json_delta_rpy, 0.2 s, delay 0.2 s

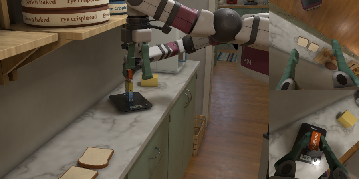R 313 -633 1045, 1 -64 -77, -100 0 -1, 21. L 524 -53 1242, 0 0 -100, 0 100 0, 100. Camera 894 753 1505, -38 -86 -34, -91 41 -2

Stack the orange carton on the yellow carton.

{"right": {"position": {"x": -0.5, "y": -0.3, "z": -0.9}, "grip": 0.42}}
